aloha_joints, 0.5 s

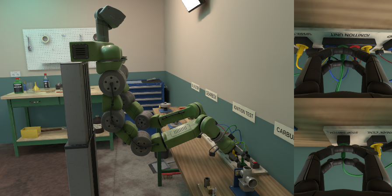R joints 3 -3 36 79 23 -80 -71, 665 -231 62, 70 -4 -72, 1 100 -4, 0, tips 18 -3 130, 18 6 130, -18 9 130, -18 -9 130. L joints -26 16 19 77 10 -89 -39, 663 -11 64, 65 -1 -76, 1 100 0, 0, tips 18 4 131, 18 -5 131, -18 -9 130, -18 9 131. Torso joints 728. Base. Camera 147 -1241 585, 8 98 -20, 100 -8 -3
[-0.458, 0.279, 0.326, 1.350, 0.166, -1.561, -0.676, 0.00, 0.018, 0.004, 0.131, 0.018, -0.005, 0.131, -0.018, -0.009, 0.130, -0.018, 0.009, 0.131, 0.056, -0.050, 0.623, 1.373, 0.396, -1.389, -1.237, 0.00, 0.018, -0.003, 0.130, 0.018, 0.006, 0.130, -0.018, 0.009, 0.130, -0.018, -0.009, 0.130, 0.728, 0.000, 0.000, 0.000]

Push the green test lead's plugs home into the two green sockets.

[-0.453, 0.285, 0.298, 1.317, 0.145, -1.506, -0.688, 0.00, 0.018, -0.021, 0.107, 0.018, 0.031, 0.093, -0.018, 0.026, 0.096, -0.018, -0.026, 0.096, 0.055, -0.037, 0.590, 1.342, 0.375, -1.336, -1.254, 0.00, 0.018, 0.020, 0.107, 0.018, -0.029, 0.093, -0.018, -0.025, 0.097, -0.018, 0.025, 0.096, 0.727, 0.000, 0.000, 0.000]
